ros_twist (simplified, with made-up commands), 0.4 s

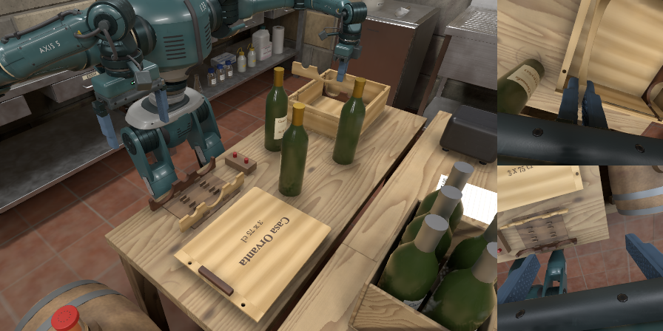R 361 -357 1169, 1 0 -100, 0 -100 0, 110. L 434 391 1036, -1 0 -100, -13 99 0, 7. Base. Camera 887 -653 1537, -49 60 -63, 77 64 0

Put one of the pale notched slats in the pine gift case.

right_twist: {linear: {x: 0.000, y: 0.000, z: 0.000}, angular: {x: 0.00, y: 0.00, z: 0.00}}
right_gripper: {position: 0.110}
left_twist: {linear: {x: 0.015, y: 0.053, z: -0.154}, angular: {x: 0.02, y: 0.00, z: -0.20}}
left_gripper: {position: 0.000}
cmd_vel: {linear: {x: 0.000, y: 0.000}, angular: {z: 0.000}}
